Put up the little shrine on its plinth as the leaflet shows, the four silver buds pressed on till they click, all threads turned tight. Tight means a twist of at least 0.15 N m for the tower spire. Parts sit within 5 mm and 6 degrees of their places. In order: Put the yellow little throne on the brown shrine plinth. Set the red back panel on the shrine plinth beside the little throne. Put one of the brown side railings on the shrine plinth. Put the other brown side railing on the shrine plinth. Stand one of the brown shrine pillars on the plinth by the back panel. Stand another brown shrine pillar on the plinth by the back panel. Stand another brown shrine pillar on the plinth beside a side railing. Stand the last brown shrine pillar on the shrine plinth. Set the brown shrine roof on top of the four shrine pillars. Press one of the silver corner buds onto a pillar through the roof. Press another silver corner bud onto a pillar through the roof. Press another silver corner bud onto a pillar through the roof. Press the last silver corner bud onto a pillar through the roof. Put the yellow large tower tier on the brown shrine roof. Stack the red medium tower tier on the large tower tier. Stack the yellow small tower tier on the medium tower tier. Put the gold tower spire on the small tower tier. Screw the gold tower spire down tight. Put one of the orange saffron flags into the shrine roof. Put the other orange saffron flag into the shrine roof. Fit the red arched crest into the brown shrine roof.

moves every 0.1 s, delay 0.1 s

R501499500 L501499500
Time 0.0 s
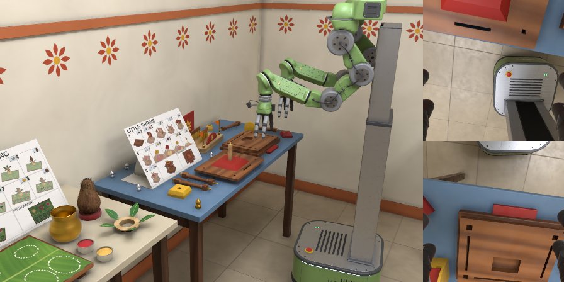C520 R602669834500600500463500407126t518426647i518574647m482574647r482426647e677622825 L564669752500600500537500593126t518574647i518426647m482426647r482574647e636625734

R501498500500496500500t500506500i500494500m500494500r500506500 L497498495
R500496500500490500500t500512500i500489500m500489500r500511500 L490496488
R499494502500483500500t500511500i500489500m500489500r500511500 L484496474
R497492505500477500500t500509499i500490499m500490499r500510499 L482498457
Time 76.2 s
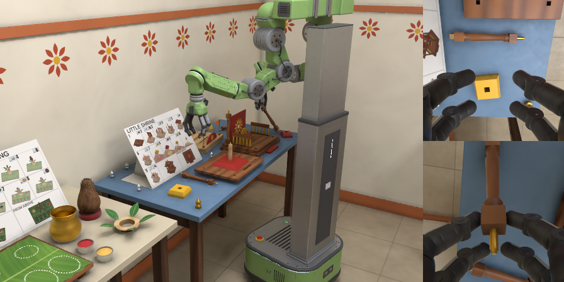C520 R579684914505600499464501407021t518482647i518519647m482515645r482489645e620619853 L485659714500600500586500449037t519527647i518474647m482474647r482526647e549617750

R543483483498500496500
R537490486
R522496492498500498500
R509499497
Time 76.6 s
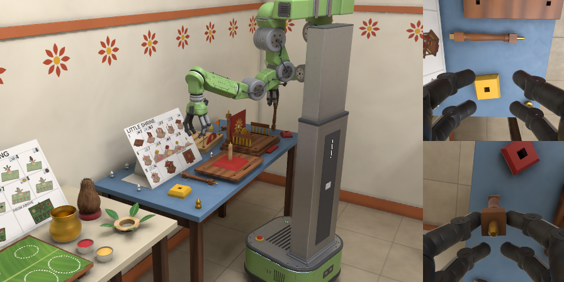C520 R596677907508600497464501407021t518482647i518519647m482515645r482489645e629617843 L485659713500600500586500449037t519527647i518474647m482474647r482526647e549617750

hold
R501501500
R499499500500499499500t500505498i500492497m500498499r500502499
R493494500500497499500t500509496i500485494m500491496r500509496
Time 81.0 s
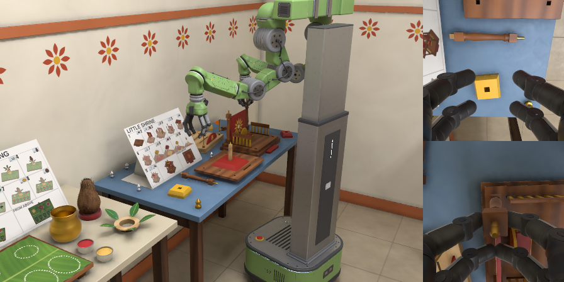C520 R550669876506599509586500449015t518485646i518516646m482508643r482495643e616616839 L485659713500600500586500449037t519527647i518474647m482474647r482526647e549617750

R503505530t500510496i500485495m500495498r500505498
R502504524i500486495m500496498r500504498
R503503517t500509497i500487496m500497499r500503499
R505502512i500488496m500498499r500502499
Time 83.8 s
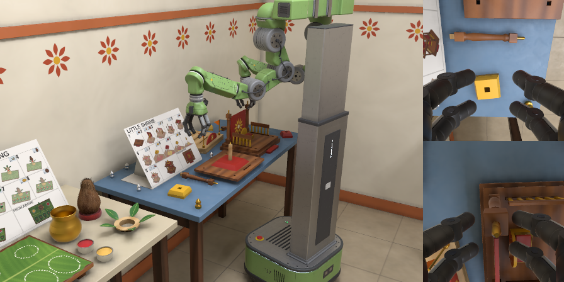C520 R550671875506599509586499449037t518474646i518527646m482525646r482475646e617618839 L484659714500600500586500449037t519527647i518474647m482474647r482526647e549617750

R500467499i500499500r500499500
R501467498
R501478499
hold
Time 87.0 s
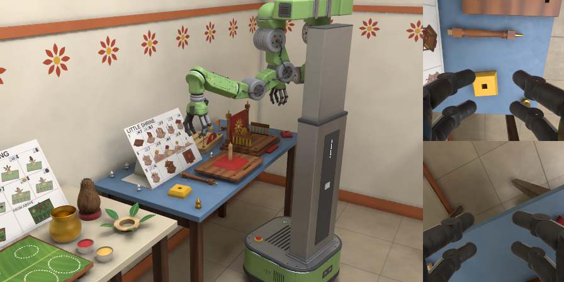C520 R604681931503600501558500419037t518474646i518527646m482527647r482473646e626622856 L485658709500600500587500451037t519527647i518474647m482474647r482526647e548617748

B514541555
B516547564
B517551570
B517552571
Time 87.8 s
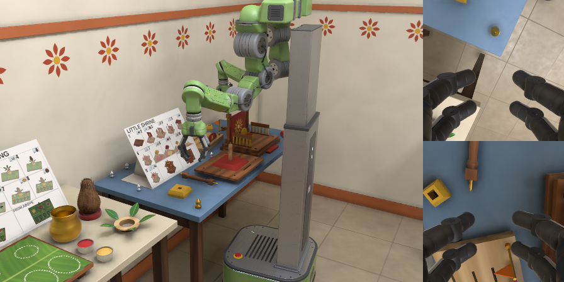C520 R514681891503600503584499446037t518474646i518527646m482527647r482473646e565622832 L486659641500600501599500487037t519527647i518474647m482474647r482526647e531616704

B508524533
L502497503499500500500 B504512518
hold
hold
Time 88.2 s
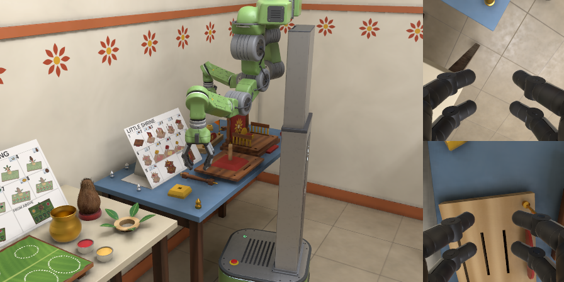C520 R496681877503600504589499454037t518474646i518527646m482527647r482473646e549622821 L489659626500600501600500496037t519527647i518474647m482474647r482526647e530616690

hold
hold
hold
hold
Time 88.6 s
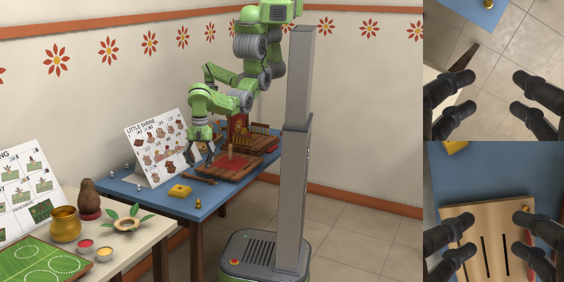C520 R497681879502600503588499453037t518474646i518527646m482527647r482473646e550622822 L490658628500600500600500496037t519527647i518474647m482474647r482526647e529617690

hold
hold
hold
hold
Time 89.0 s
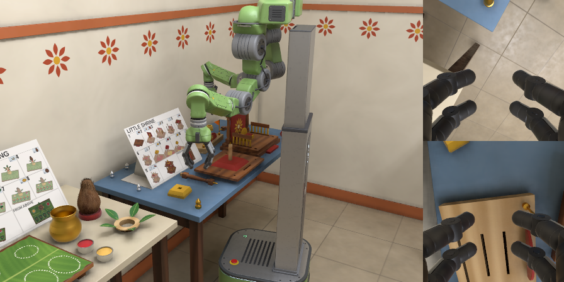C520 R497681878502600503588499453037t518474646i518527646m482527647r482473646e549622821 L490659627500600500600500496037t519527647i518474647m482474647r482526647e529617690

R505503508500502500500
R510507517500504500500
R515513528499506501500
R519520536499508501500
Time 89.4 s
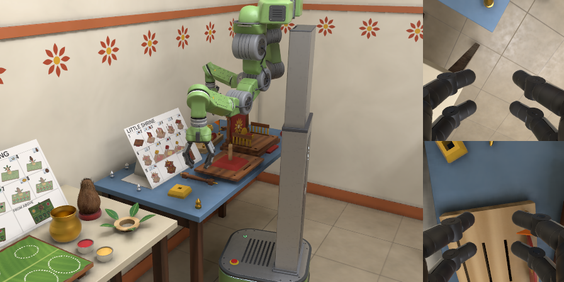C520 R500683883502600503586499450037t518474646i518527646m482527647r482473646e549622823 L490659627500600500600500495037t519527647i518474647m482474647r482526647e529617690

R522525540499508501500
R524527542500508501500
R525528539500508502500
R524527532500508502500
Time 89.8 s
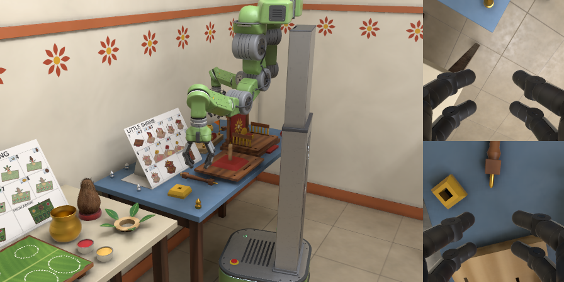C520 R509695901501600500580499440037t518474646i518527646m482527647r482473646e548623834 L490658627500600500600500495037t519527647i518474647m482474647r482526647e529617690

R518524521501507501500
R511519511501506501500
R506510504
hold
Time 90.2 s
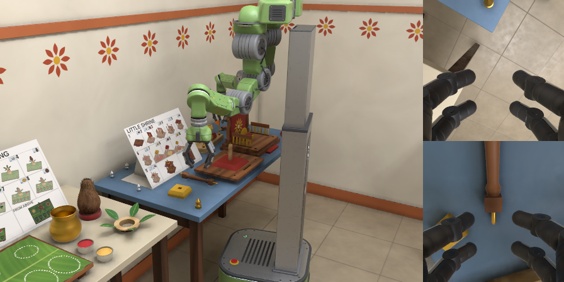C520 R515704909500600499574500432037t518474646i518527646m482527647r482473646e548624842 L490658627500600500600500495037t519527647i518474647m482474647r482526647e529617690

hold
hold
R500500500
hold
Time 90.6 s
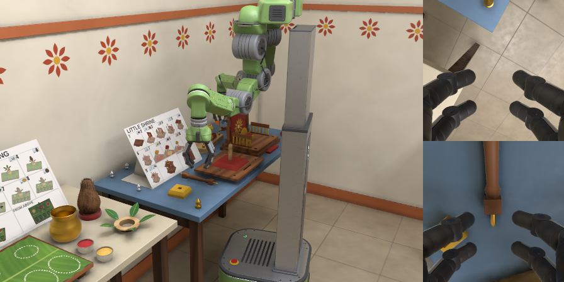C520 R515704909500600500574500432037t518474646i518527646m482527647r482473646e549624842 L490658627500600500600500495037t519527647i518474647m482474647r482526647e529617690

R500505500
R501514499500500499500
R501521499
R500524500
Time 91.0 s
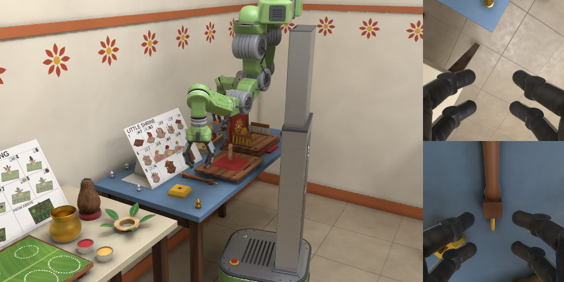C520 R515709909501600500574499432037t518474646i518527646m482527647r482473646e548625843 L490658627500600500600500496037t519527647i518474647m482474647r482526647e529617690

R501522499
R501516499
R501510499
hold
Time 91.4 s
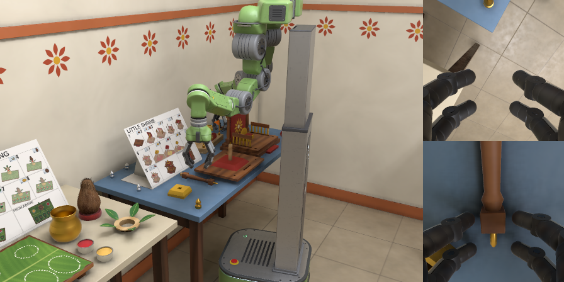C520 R515718910501600500574499432037t518474646i518527646m482527647r482473646e547625846 L490658627500600500600500495037t519527647i518474647m482474647r482526647e529617690

hold
hold
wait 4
R500500499
hold
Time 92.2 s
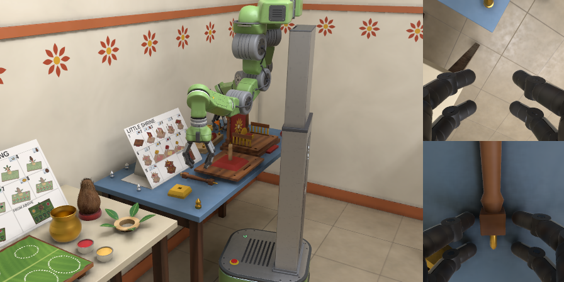C520 R515718909500600500574500432037t518474646i518527646m482527647r482473646e547626846 L490658627500600500600500495037t519527647i518474647m482474647r482526647e529617690

hold
hold
Rt500505500i500495500m500494500r500505500
Rt500510500i500489500m500489500r500511500
Rt500502500i500496499m500496499r500504499
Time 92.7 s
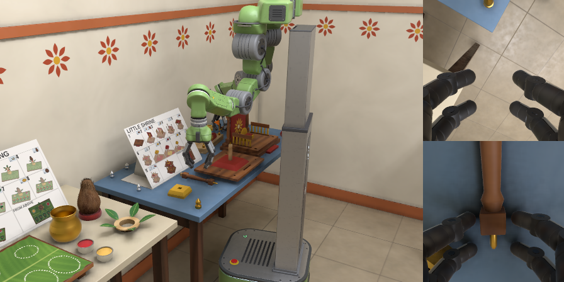C520 R515718909500600500574500432033t518476646i518525646m482524647r482475646e546626846 L490658627500600500600500495037t519527647i518474647m482474647r482526647e529617690

Rt500502500i500495499m500495499r500505499
Rt500503500i500497500m500497500r500503500
Rt500503500i500498500m500497500r500502500
Rt500502499i500497499m500497499r500503499
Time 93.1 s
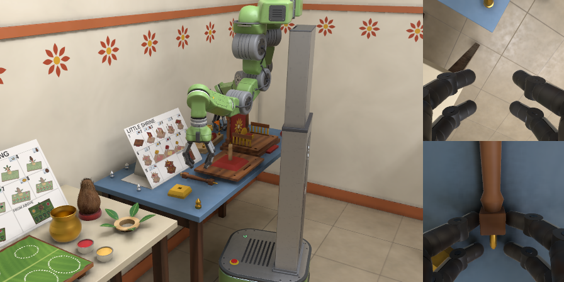C520 R515718909500600500574500432022t518481646i518519646m482518646r482482646e546626846 L490658627500600500600500495037t519527647i518474647m482474647r482526647e529617690

Rt500503499i500496499m500497499r500503499
R502493500
R503481502501499500500m500498500
R505471504
R507463506501500499500i500496499
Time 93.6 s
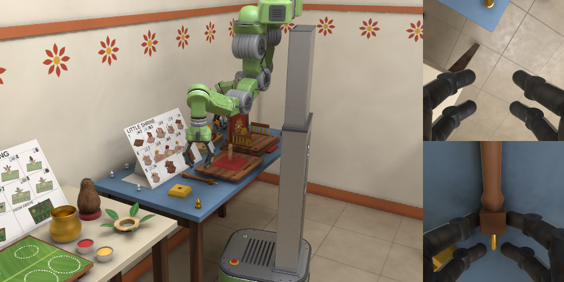C520 R515715910500600500574500433021t518482646i518519646m482515645r482485645e547626844 L490658627500600500600500495037t519527647i518474647m482474647r482526647e529617690

R511457511501500498500
R516453516502500498500
R521454522502500498500
R525459526501500498500
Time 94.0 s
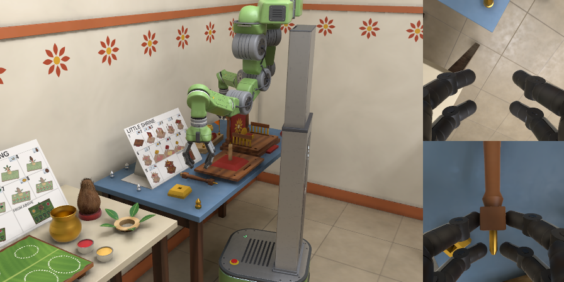C520 R520697915502600503574501433021t518482646i518518646m482514645r482485645e550623843 L490658627500600500600500496037t519527647i518474647m482474647r482526647e529617690

R529464531501500497500
R532470534502501497500
R533477533
R531485531502500498500
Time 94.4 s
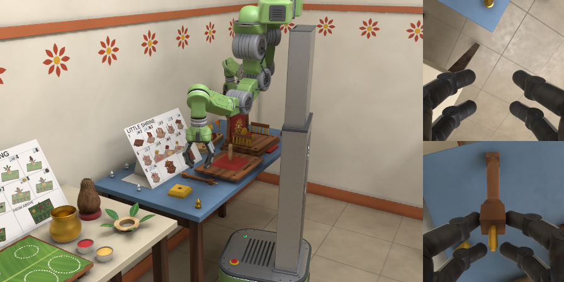C520 R532681928505600506574500432021t518482646i518518646m482514645r482485645e552615851 L490658627500600500600500495037t519527647i518474647m482474647r482526647e529617690

R523492523
R510496510
R502498501
hold
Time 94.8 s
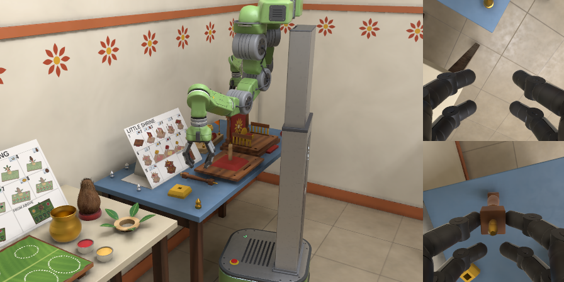C520 R541678938507600507574500432021t518482646i518518646m482514645r482485645e555611858 L490658627500600500600500495037t519527647i518474647m482474647r482526647e529617690

hold
hold
R506495497500504500500t500504499i500494498m500498499r500503500
R511490494500509500500t500509497i500486495m500491496r500510497
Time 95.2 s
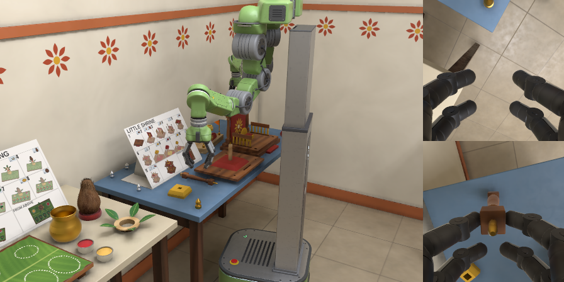C520 R541677938507599508574500432021t518482646i518518646m482514645r482485645e555611858 L490658627500600500600500495037t519527647i518474647m482474647r482526647e529617690

R516488487500514500500t500515494i500479491m500483492r500517493e507500488 Le500501500
R520487479500517500500t500516493i500477490m500484492r500516492
R524487471500518500500t500517493i500477490m500488495r500512494
R527487465500519500500t500516494r500511495
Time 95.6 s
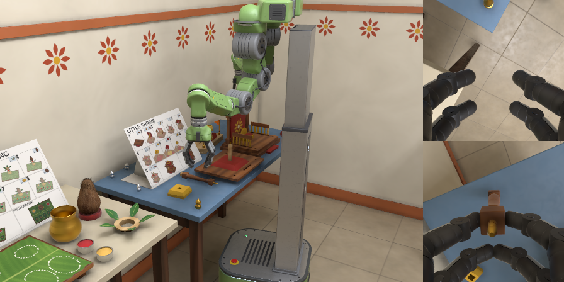C520 R547673933508599507560501420018t518483646i518517646m482505641r482494642e558612853 L490658627500600500600500495037t519527647i518474647m482474647r482526647e529617690

R530486462499519499500
R531486460498518499500
R531487458499517500500
R531488457499517500500
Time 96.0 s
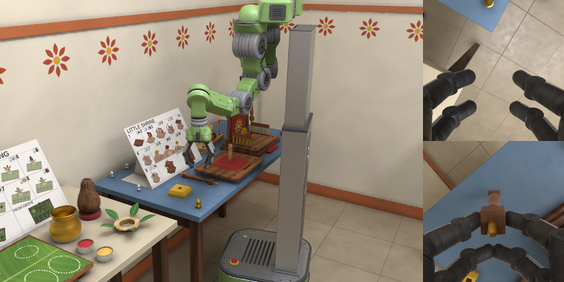C520 R560667917510599505535501406018t518483646i518517646m482505642r482494642e564615838 L490658627500600500600500495037t519527647i518474647m482474647r482526647e529617690

R530488457498517500500
R529489457498517499500
R527491455498517499500
R526493454498517500500
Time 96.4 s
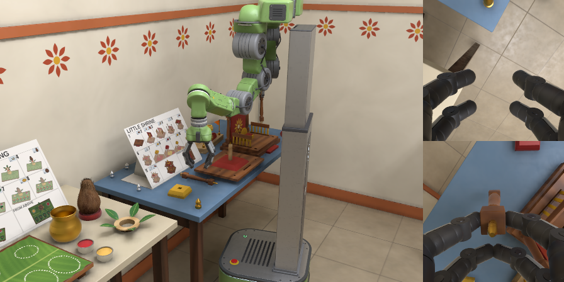C520 R573661898510599503511501401018t518483646i518517646m482505642r482494642e568616822 L490658627500600500600500495037t519527647i518474647m482474647r482526647e529617690

R523494454498518500500
R520496455498518499500e499503467
R516499457498519499500e497507469
R512502461499519500500
